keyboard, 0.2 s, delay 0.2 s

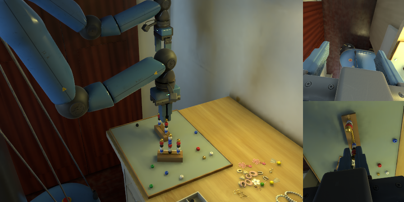R 33 593 874, 0 100 0, 91 0 42, 11. L 37 498 1265, 0 100 0, 37 0 -93, 94. Base. Camera 695, -1 51 86, 100 3 0

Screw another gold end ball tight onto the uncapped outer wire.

R> e8 x3
